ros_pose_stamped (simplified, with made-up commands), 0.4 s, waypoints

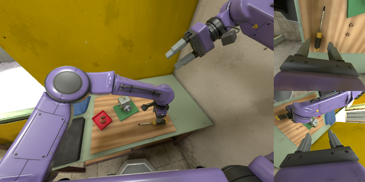R 451 -173 457, 1 69 -72, 0 72 69, 58. L 384 -143 127, 1 -1 -100, 100 2 1, 60. Base. Camera 129 -6 641, 67 -4 -74, -7 -100 0
right_pose: {position: {x: 0.4515, y: -0.1730, z: 0.4572}, orientation: {x: 0.004, y: 0.928, z: 0.373, w: 0.006}}
right_gripper: {position: 0.0575}
left_pose: {position: {x: 0.3844, y: -0.1430, z: 0.1273}, orientation: {x: 0.699, y: 0.715, z: 0.000, w: 0.004}}
left_gripper: {position: 0.0595}
base: {forward: 0.0000, left: 0.0000, turn_left: 0.000}

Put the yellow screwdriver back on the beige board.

right_pose: {position: {x: 0.4511, y: -0.1740, z: 0.4565}, orientation: {x: 0.005, y: 0.928, z: 0.373, w: 0.007}}
left_pose: {position: {x: 0.3844, y: -0.1430, z: 0.1473}, orientation: {x: 0.699, y: 0.715, z: -0.001, w: 0.005}}
base: {forward: 0.0000, left: 0.0000, turn_left: -0.001}
